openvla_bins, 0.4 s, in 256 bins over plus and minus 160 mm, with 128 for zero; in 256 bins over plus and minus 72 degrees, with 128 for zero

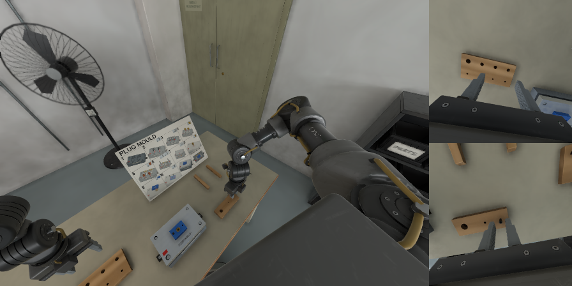R 97 254 720, 0 73 69, 68 -50 53, 22. L -416 371 460, 0 72 69, 69 -50 53, 65. Base. Camera 734, 0 -72 -69

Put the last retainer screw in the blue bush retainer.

129 132 131 128 128 128 50 128 128 128 128 128 128 151 128 128 128
